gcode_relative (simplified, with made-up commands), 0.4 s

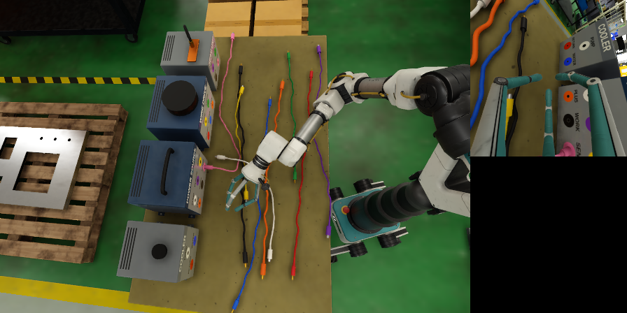R 632 -162 74, 71 45 -54, 69 -58 42, 34, tips 0 -23 199, 20 12 199, -20 12 200. Base. Camera 541 16 1089, 2 -34 -94, -96 27 -12

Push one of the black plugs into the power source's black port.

G91 G1 X-9.7 Y52.7 Z-1.8 A-2.1 B2.7 C15.5 S34.3
